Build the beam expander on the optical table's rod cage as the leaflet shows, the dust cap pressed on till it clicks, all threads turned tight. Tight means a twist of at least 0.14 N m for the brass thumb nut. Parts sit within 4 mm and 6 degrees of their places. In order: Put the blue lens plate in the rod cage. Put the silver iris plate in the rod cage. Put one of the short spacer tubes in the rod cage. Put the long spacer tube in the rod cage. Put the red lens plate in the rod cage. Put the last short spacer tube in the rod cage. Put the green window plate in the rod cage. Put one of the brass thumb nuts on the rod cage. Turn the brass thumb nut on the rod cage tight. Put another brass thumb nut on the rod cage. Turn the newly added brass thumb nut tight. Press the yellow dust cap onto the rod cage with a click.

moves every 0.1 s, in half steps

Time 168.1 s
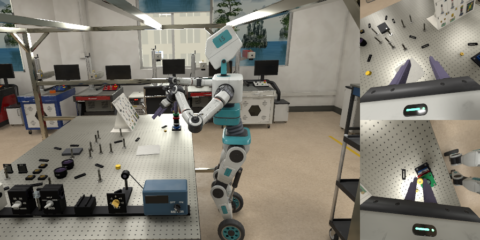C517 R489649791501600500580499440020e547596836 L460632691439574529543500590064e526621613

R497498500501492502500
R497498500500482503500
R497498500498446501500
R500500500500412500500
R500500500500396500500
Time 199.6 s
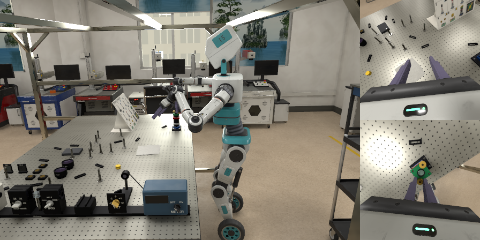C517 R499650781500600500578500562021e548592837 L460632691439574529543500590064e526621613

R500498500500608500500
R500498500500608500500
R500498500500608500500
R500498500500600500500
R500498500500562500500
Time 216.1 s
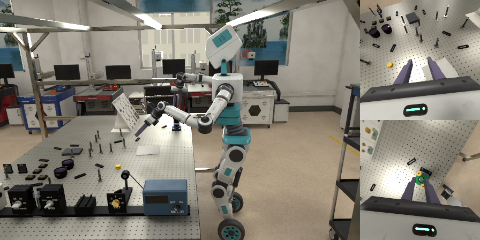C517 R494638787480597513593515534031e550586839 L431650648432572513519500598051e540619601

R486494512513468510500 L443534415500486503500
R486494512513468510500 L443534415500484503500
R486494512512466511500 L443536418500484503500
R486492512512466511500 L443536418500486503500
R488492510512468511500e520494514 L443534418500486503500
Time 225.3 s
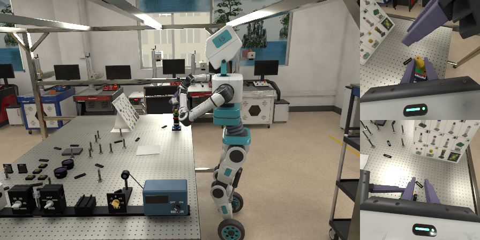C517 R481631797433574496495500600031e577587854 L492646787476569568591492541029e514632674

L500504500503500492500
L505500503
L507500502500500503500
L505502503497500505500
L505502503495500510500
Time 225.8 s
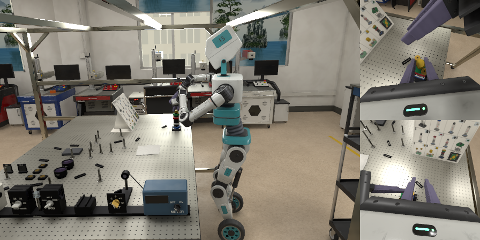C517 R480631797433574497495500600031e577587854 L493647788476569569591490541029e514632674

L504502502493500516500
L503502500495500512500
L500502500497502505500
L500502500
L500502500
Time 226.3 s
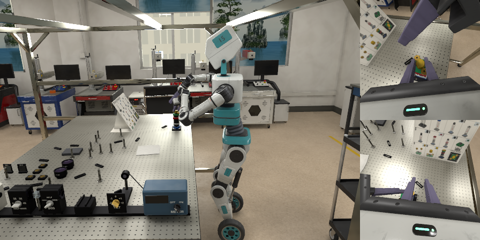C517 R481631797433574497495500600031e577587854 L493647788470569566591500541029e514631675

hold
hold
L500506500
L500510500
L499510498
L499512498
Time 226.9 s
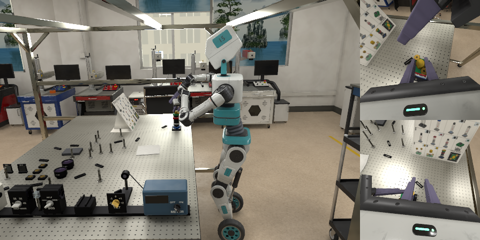C517 R481631797433574497495500600031e577587854 L493648788470569566591500541029e514632675

L499516498
L499518498
L500518500
hold
L500514500
L500506500
L500500500
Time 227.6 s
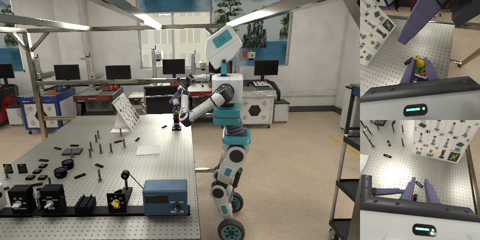C517 R481631797433574497495500600031e577587854 L493649788470569566591500541029e514632674

L500494500
hold
L500492500
hold
hold
L500492500500500500518
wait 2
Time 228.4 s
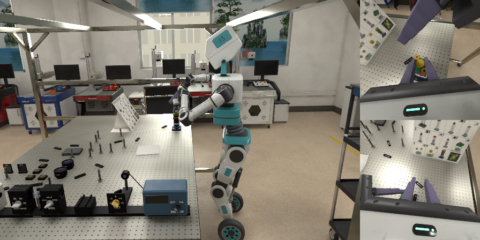C517 R480631797433574496495500600031e577587854 L493649788471570565591500541029e514631675

hold
hold
hold
hold
hold
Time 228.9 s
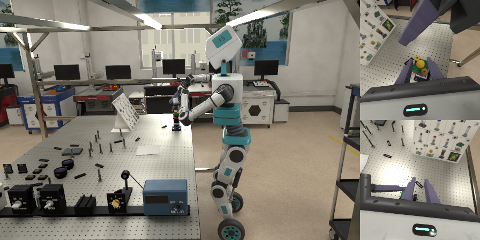C517 R481631797433574496495500600031e577587854 L493647788471569566591500541047e514631675

hold
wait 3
L502484493
L504466486500500500540
L502452475500498500540
L496448459500494500540
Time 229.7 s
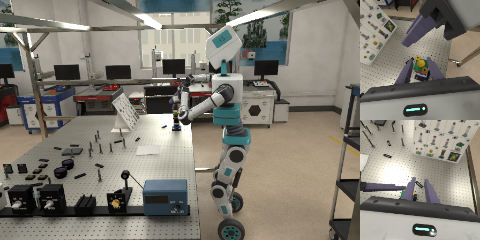C517 R481631797433574496495500600031e577587854 L493641785470569565591500542047e512629674

L484462435500488500540
L468482414499482498530e497504447
L461494405497478497500
L461496405497478500500
L464496412497480500500
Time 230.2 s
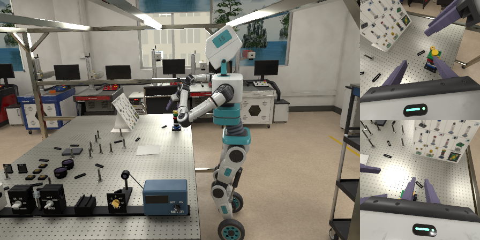C517 R481631797433574496495500600031e577587854 L486635762460570559583500556090e511629659

L468498422497482497500
L475500440497486497500
L485500461499492498500
L492498481500496500500
hold
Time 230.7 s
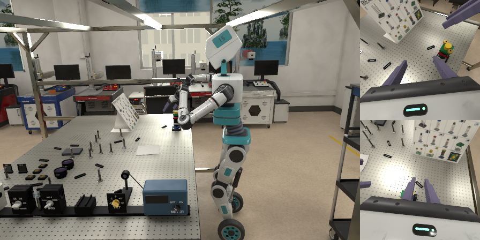C517 R481631797433574496495500600031e577587854 L480635747455571554576499565090e512629649

L500500500
hold
hold
hold
hold
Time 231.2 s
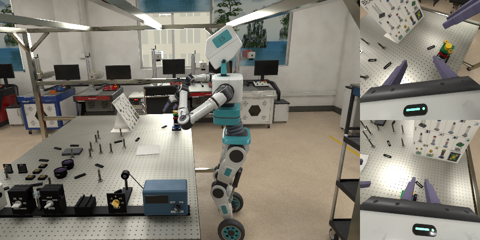C517 R481631797433574497495500600031e577587854 L480635747455571554576499565090e512629649

hold
hold
hold
hold
hold
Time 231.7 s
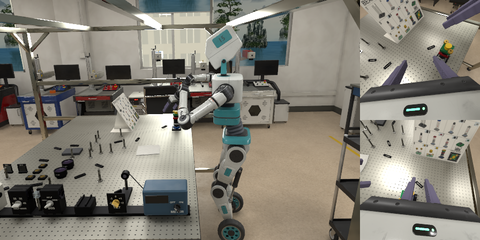C517 R481631797433574497495500600031e577587854 L480635747455571554576499565090e512629649

done
